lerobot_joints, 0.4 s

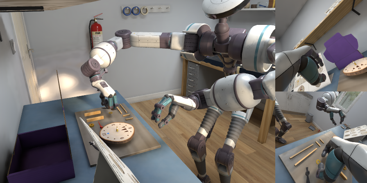R joints 126 67 -108 96 127 -62 -74, 674 -349 38, 0 0 -100, 1 100 0, 13, tips 24 34 133, 26 82 135, 8 54 93. L joints -53 143 54 132 -20 -91 116, 702 37 126, 81 -10 -58, -57 8 -82, 31, tips 21 -32 153, 30 -83 155, 6 -84 154. Torso joints 387. Base. Camera 1281 524 551, -64 -67 -37, -72 70 -2
{"right_j1.pos": 126.4, "right_j2.pos": 67.2, "right_j3.pos": -108.0, "right_j4.pos": 96.3, "right_j5.pos": 127.2, "right_j6.pos": -62.2, "right_j7.pos": -73.9, "right_grip.pos": 11, "right_thumb_x.pos": 24.4, "right_thumb_y.pos": 34.3, "right_thumb_z.pos": 133.2, "right_index_x.pos": 25.8, "right_index_y.pos": 81.9, "right_index_z.pos": 135.0, "right_middle_x.pos": 8.3, "right_middle_y.pos": 54.1, "right_middle_z.pos": 93.3, "left_j1.pos": -52.6, "left_j2.pos": 142.8, "left_j3.pos": 53.6, "left_j4.pos": 132.3, "left_j5.pos": -20.4, "left_j6.pos": -91.4, "left_j7.pos": 116.4, "left_grip.pos": 26, "left_thumb_x.pos": 21.1, "left_thumb_y.pos": -32.3, "left_thumb_z.pos": 153.5, "left_index_x.pos": 29.8, "left_index_y.pos": -83.0, "left_index_z.pos": 154.6, "left_middle_x.pos": 5.9, "left_middle_y.pos": -83.7, "left_middle_z.pos": 154.1, "t1.pos": 386.6, "forward.pos": 0.0, "left.pos": 0.0, "turn_left.pos": 0.0}

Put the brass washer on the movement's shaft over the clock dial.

{"right_j1.pos": 126.0, "right_j2.pos": 67.2, "right_j3.pos": -107.9, "right_j4.pos": 96.3, "right_j5.pos": 127.0, "right_j6.pos": -61.8, "right_j7.pos": -74.1, "right_grip.pos": 12, "right_thumb_x.pos": 24.4, "right_thumb_y.pos": 33.8, "right_thumb_z.pos": 132.9, "right_index_x.pos": 25.8, "right_index_y.pos": 82.3, "right_index_z.pos": 135.1, "right_middle_x.pos": 8.3, "right_middle_y.pos": 54.1, "right_middle_z.pos": 93.5, "left_j1.pos": -52.6, "left_j2.pos": 142.8, "left_j3.pos": 53.6, "left_j4.pos": 132.3, "left_j5.pos": -20.4, "left_j6.pos": -91.4, "left_j7.pos": 116.5, "left_grip.pos": 26, "left_thumb_x.pos": 20.9, "left_thumb_y.pos": -32.3, "left_thumb_z.pos": 153.5, "left_index_x.pos": 29.8, "left_index_y.pos": -83.4, "left_index_z.pos": 154.1, "left_middle_x.pos": 5.9, "left_middle_y.pos": -83.8, "left_middle_z.pos": 154.7, "t1.pos": 386.6, "forward.pos": 0.0, "left.pos": 0.0, "turn_left.pos": 0.0}
